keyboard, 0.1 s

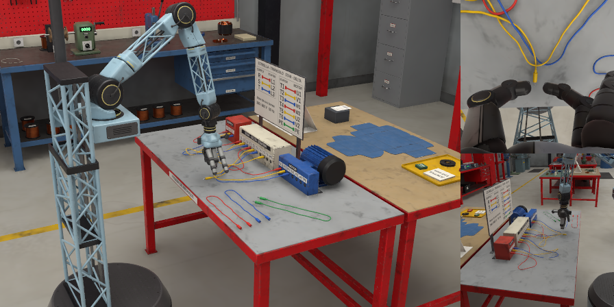R -93 1148 2669, 2 100 -3, 40 -3 -92, 20, tips 0 -23 157, 30 125 157, 0 20 160, -30 124 157. Camera 1222, 0 38 93, 100 0 0

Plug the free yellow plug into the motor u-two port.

> a3 f11 s1 z6
